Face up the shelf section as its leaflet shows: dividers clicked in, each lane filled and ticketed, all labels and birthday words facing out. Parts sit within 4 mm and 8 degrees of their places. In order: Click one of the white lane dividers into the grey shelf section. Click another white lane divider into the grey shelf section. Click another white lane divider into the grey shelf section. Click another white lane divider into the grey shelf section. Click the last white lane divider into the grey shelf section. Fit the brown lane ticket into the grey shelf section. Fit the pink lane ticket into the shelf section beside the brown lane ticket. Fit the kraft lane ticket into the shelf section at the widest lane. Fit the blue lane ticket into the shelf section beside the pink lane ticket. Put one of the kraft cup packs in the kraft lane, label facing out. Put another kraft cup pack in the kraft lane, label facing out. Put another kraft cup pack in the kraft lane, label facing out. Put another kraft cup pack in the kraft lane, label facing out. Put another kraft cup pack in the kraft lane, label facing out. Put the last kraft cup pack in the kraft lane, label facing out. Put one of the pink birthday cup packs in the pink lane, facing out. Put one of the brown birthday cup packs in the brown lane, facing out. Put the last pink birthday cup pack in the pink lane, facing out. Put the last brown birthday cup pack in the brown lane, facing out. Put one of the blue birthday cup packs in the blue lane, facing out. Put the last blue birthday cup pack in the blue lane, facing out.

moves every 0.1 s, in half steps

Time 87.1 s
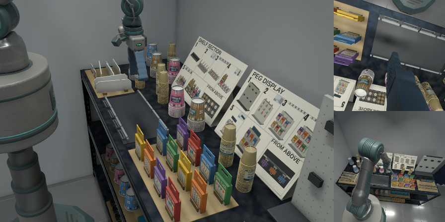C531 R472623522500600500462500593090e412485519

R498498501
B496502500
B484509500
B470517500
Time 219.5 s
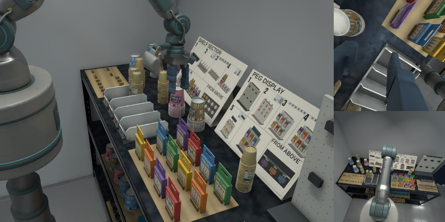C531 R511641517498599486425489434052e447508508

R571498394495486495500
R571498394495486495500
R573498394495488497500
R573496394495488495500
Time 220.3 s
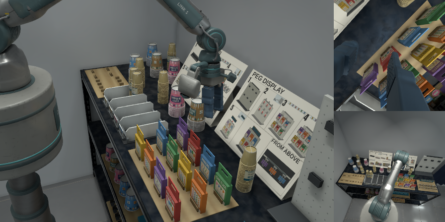C531 R540641473505598482439489422052e459519486

R570498396495488495500
R572496396497488495500
R571498394497486495500
R567498399497488495500
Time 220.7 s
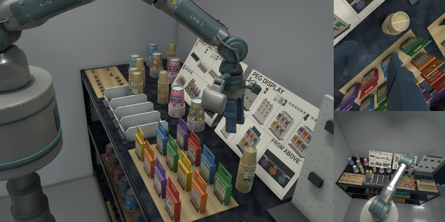C531 R555641451509598481446489417052e464530474

R561500408495488495500
R550504428497490495500
R534514453497494495500
R516514475
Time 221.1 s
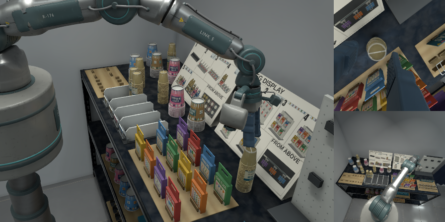C531 R564643437512597481451489414052e468544466

R506506493499498498500
R500498500
hold
R496498501
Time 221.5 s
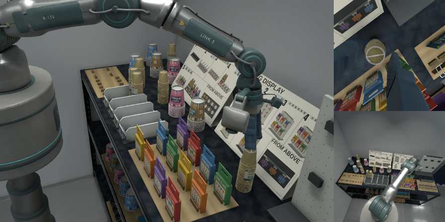C531 R565644437512597480451489413052e468546466

hold
hold
R495496505
hold
hold
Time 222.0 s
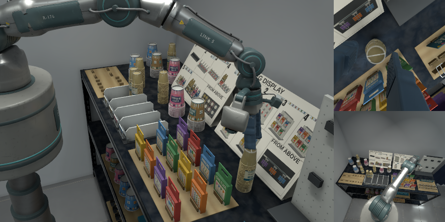C531 R564644437512597480451489413052e468546466

hold
R497504497
R496516493499502498500
R495536495
R494550499500500500500
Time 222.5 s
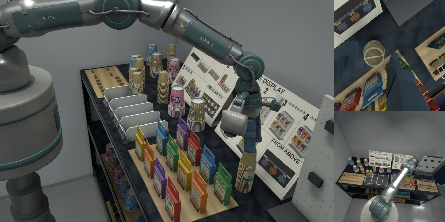C531 R564648436513597480450489414052e469548466

R496548501
R498536501
R497518503
R497508505
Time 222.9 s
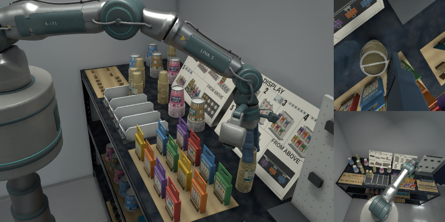C531 R564656436512597480451489414052e470554465

R499500504
hold
hold
R496496501500500500488
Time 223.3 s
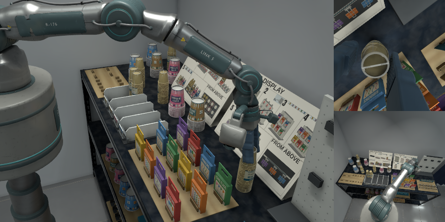C531 R565657437513597480451489414052e470555466

hold
hold
hold
R496494501
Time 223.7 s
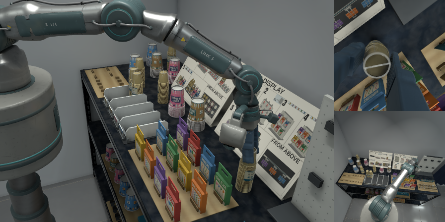C531 R565657437513597480451489414042e470555466

R496482501
R496466501
R495442503
R495428503
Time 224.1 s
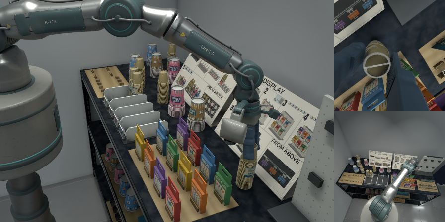C531 R565651437512597480451489414042e469551466

R498432501
R496452501
R496474501
hold
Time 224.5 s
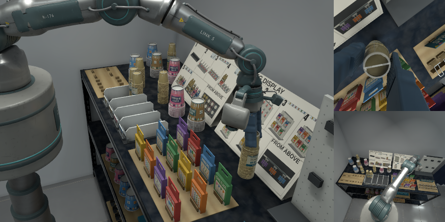C531 R565641437513597480451489414042e468545466

hold
hold
R490482508500502498500
R484462517500506498500
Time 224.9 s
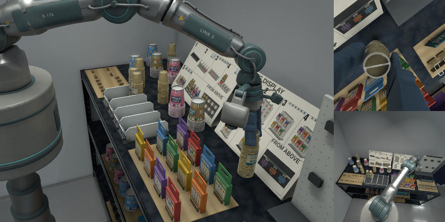C531 R564640437513597480450489414042e468543466

R465428541498516500500
R446404563500524500500
R430388586500532500500
R417392597500538500500
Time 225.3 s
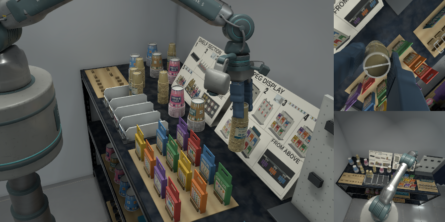C531 R553621451510597478435490425042e461523473

R413414605500542502500
R413440607500542502500
R413470607501542502500
R413488605501542502500
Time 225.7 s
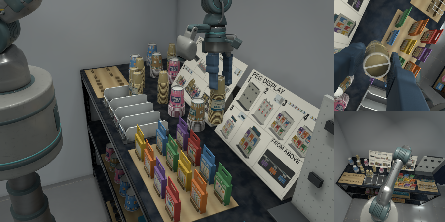C531 R537611472503597476416490447042e450506484

R411496604501542502500
R411496606501540502500
R410496608501540502500
R413498607501542502500
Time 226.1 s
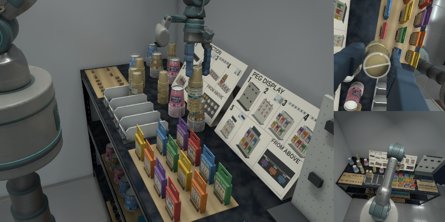C531 R520611494496597476404489473042e442499494

R413500607501542502500
R413498607501542502500
R412498608502542500500
R413498607500540500500
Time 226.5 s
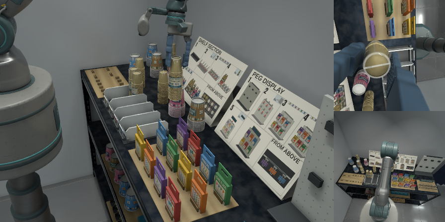C531 R503611515489597479401490502042e435494503

R413500607502540500500
R415498607501542502500
R415498607501542502500
R415498607502542500500
